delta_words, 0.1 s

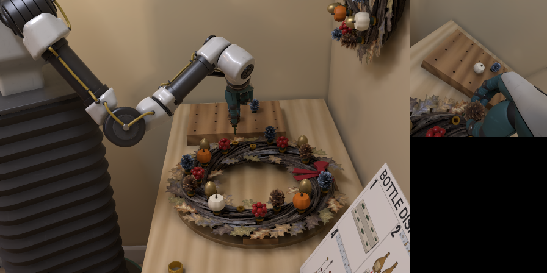R 47 613 1251, 1 100 1, 6 -1 100, 27, tips 16 25 124, 24 67 126, 6 67 125, -10 43 56, -22 41 51. Base. Camera 721, -3 47 88, 100 6 0

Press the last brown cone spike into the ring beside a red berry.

R left 2 down 3 near 4 ccw 1 close 15t502517496i499492498m500492497r500500500l500500500 B500500500
